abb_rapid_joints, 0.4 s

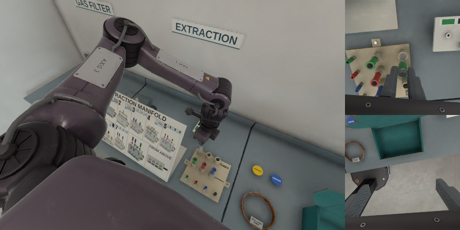R joints 9 143 -11 102 -77 51 99, 352 -487 477, 0 0 -100, 0 -100 0, 110. L joints 96 30 -117 101 -65 0 65, 450 122 135, 0 0 -100, 100 -10 0, 15. Torso joints 882. Base. Head 36 52. Camera 117 42 726, 50 36 -79, 59 -81 0
T_ROB_R: MoveAbsJ [8.8,142.6,-11.2,102.5,-77.3,50.8,98.7], vmax, fine, tool0;
T_ROB_R: g_MoveTo 110.0;
T_ROB_L: MoveAbsJ [95.8,29.9,-117.4,101.4,-65.0,0.0,64.7], vmax, fine, tool0;
T_ROB_L: g_MoveTo 15.1;
Set_torso [882.2];
Set_base [0.0,0.0,0.0];
Set_head [36.0,52.0];

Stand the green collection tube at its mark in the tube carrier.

T_ROB_R: MoveAbsJ [8.8,142.7,-11.1,102.6,-77.4,50.8,98.8], vmax, fine, tool0;
T_ROB_L: MoveAbsJ [106.8,38.6,-115.9,108.3,-71.4,7.4,64.5], vmax, fine, tool0;
T_ROB_L: g_MoveTo 10.7;
Set_head [35.9,51.9];
